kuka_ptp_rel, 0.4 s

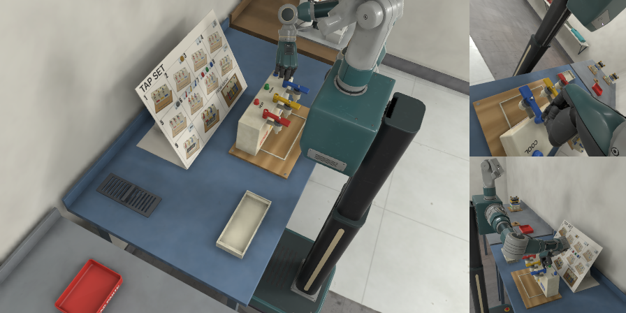R joints 58 94 -77 113 121 -81 -108, 288 -338 1010, 0 0 -100, -50 87 0, 0, tips 21 44 80, 18 46 124, 6 43 75, -10 40 67, -22 39 60. Torso joints 799. Base. Camera 12 794 2042, 22 -56 -80, -89 -45 7

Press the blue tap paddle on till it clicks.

PTP_REL {A1 -1.54, A2 -1.05, A3 -1.29, A4 -2.28, A5 -0.61, A6 1.56, A7 -2.47}
SET_index({index_x -0.7, index_y -1.3, index_z -0.1})
SET_base({forward -0.3, left 0.4, turn_left 0.02})
